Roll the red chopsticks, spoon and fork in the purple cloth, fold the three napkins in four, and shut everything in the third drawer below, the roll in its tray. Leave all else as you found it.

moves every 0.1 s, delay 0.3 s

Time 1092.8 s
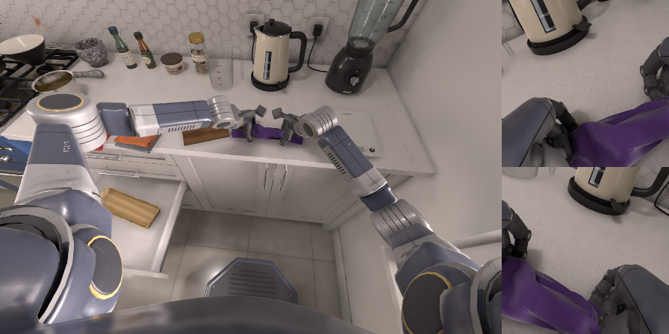C557 R527632368470595504514500599018t517524606i517569607m506543572r490541565l478539559e584608279 L501632372530595496485500401019t517477606i517430607m506456572r490459564l479461559e413562314 E506557

hold
Li500501500r500501501
Rt500502500i500498500m500500499r500500499l501500499 Lt500497499i501503499r500501500l500500499
Rm500500498r500500497l501500497 Lt500494499i501505499m500500497r500500497l500500497
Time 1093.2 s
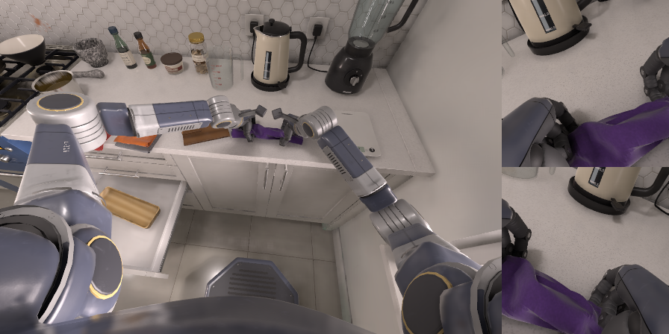C557 R527633368470595504514500599018t517524606i517569607m506543572r490541565l478539559e584608279 L501632372530595496485500401019t517477606i517430607m506456572r490459564l479461559e413562314 E506557

Rt500502500i500498500m500500497 Lt500493498i501506498
R499500499t500502500i500498500m500500497r500500497 Lm500500497r500500497
Ri500498500l500501498 Lt500494499i500505499m500500497r500500497l501499498
Rt500502500i500498500m500501498r500501498 Lm500500497l501499498
R500500499i500498500 Lt500495499i500505499m500500497r500500497l501499498
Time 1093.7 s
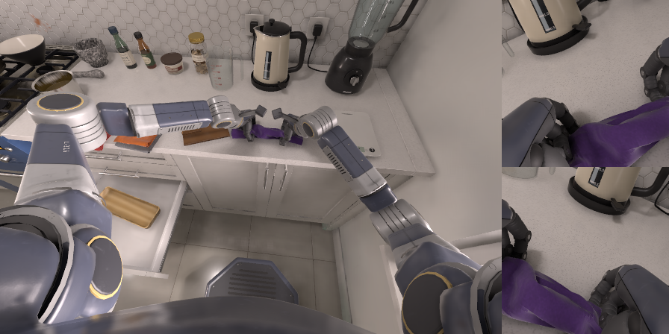C557 R527633368470595504514500599015t517526606i517568607m506543569r490541562l479539556e584608279 L501632372530595496485500401015t517474606i518433607m506456568r490460562l479461556e413562314 E506557

Rt500502499i500497499 L500500499t501494499i501504499m500500497r500499497l500500498
R500501499l500500499 L500500499t501494498i501504498m500499498l500500498
Rt500502500 Lt501493498i501504499l500499498
Ri500498500 Lr499499499l500499499
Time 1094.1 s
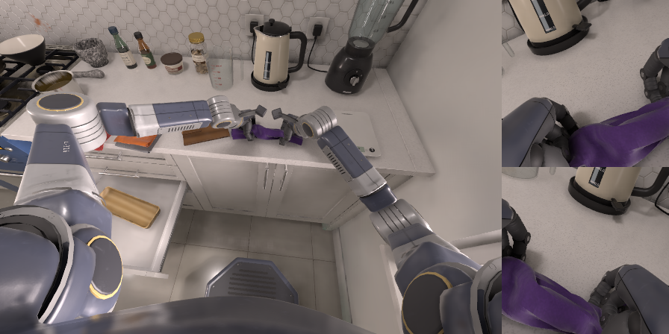C557 R526633368470595504514500599012t517528606i517566607m506544567r490542560l479540554e584608279 L501632372530595496485500401011t517472606i518436607m506456565r490460559l479460553e413562314 E506557

Li500504499
Rt500502500i500498500 Lt500493497i500505498r499499499l500499499
Ri500498500 Lr500499499
Lt501493497
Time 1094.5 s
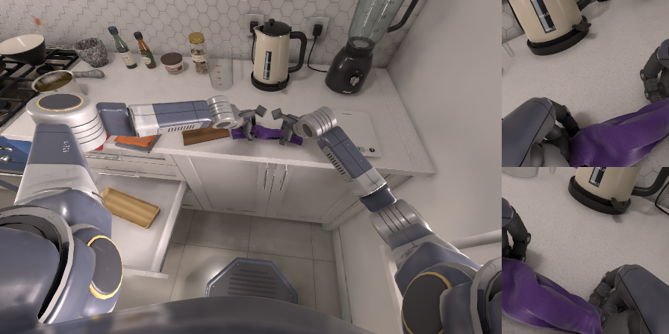C557 R526633368470595504514500599010t517529606i518564607m506544567r490542560l479540554e584608279 L501632371530595495485500401009t517470606i518438607m506454563r490458557l479459551e413562314 E506557

Ri500497500 Lt501493497
Rt501502499 Lr500499500
Li501505498
Rt500502499
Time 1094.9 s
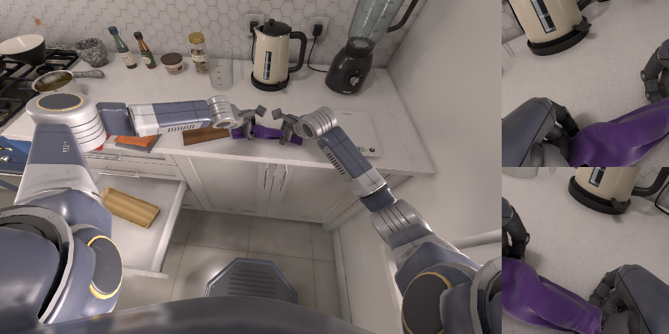C557 R526633368470595504514500599009t517530606i518564607m506544567r490542560l479540554e584608279 L501632372530595496485500401008t518469606i518439607m506454563r490458556l478458551e413562314 E506557

Ri500498499 Lt500493497
Rt500502500
Lt500492497i500504499
Ri500497500
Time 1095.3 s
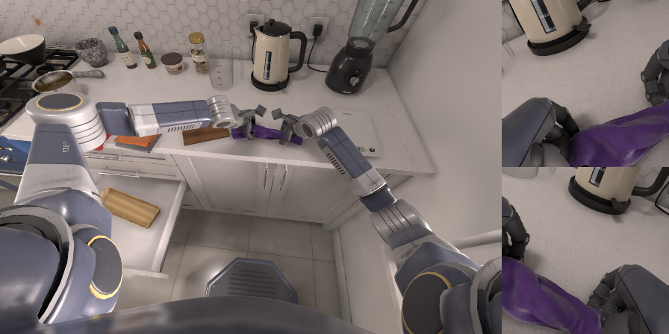C557 R526633368470595504514500599007t517531606i518563607m506544567r490542560l479540554e584608279 L501632372530595496485500401006t518468606i519441606m506454562r490457556l478458551e413562314 E506557

hold
Rt500502499 Li501504498
hold
Lt501492496
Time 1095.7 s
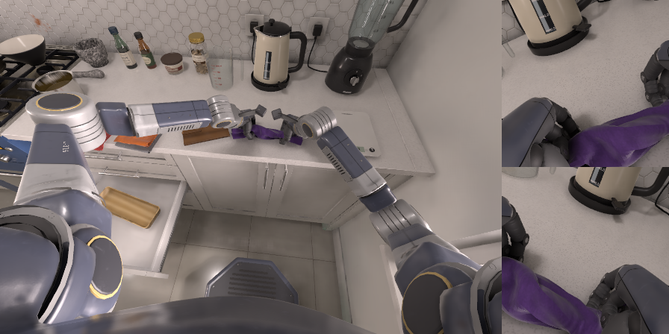C557 R526633368470595504514500599007t517532606i518562608m506544567r490542560l479540554e584608279 L501631372530595496485500401005t518468607i518442607m506454563r490457556l478458551e413562314 E506557

hold
Rt501502500i501497499
Li500504499
hold
